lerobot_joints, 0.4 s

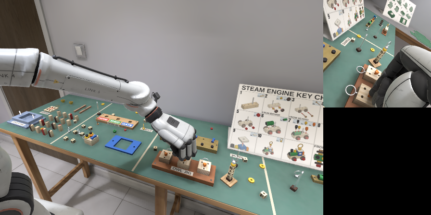R joints 40 -3 120 -67 54 81, 385 -431 72, 8 -16 -98, -18 -97 14, 0, tips 30 63 114, 25 67 176, 9 61 106, -14 57 94, -32 55 85. Torso joints 365. Camera -124 -455 530, 87 19 -45, 23 -97 2
{"j1.pos": 39.8, "j2.pos": -3.4, "j3.pos": 120.5, "j4.pos": -67.3, "j5.pos": 53.8, "j6.pos": 80.6, "grip.pos": 0, "thumb_x.pos": 29.9, "thumb_y.pos": 62.7, "thumb_z.pos": 113.8, "index_x.pos": 24.8, "index_y.pos": 66.7, "index_z.pos": 176.5, "middle_x.pos": 8.9, "middle_y.pos": 61.4, "middle_z.pos": 106.1, "ring_x.pos": -14.4, "ring_y.pos": 56.8, "ring_z.pos": 93.9, "little_x.pos": -32.0, "little_y.pos": 55.3, "little_z.pos": 84.6, "t1.pos": 364.6}

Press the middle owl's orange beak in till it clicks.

{"j1.pos": 39.9, "j2.pos": -2.4, "j3.pos": 121.9, "j4.pos": -68.5, "j5.pos": 52.2, "j6.pos": 83.6, "grip.pos": 0, "thumb_x.pos": 29.8, "thumb_y.pos": 62.8, "thumb_z.pos": 113.8, "index_x.pos": 24.6, "index_y.pos": 68.1, "index_z.pos": 177.5, "middle_x.pos": 8.8, "middle_y.pos": 61.4, "middle_z.pos": 105.9, "ring_x.pos": -14.4, "ring_y.pos": 56.8, "ring_z.pos": 93.9, "little_x.pos": -32.0, "little_y.pos": 55.3, "little_z.pos": 84.6, "t1.pos": 363.9}
